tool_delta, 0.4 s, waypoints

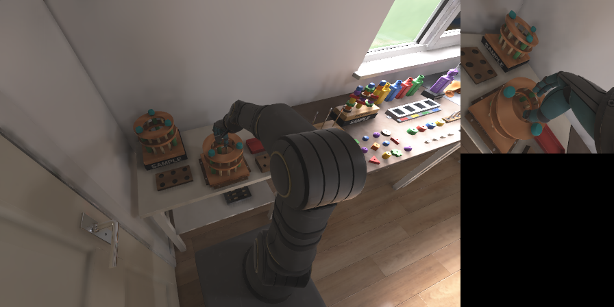R -32 508 494, 0 100 0, -53 0 85, 40, tips 12 13 104, 20 65 105, 6 65 105. Base. Camera 743, 0 76 64, 100 0 0

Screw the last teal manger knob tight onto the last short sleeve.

R415449472501500491499t500500500i500500500m500501500 B500500500
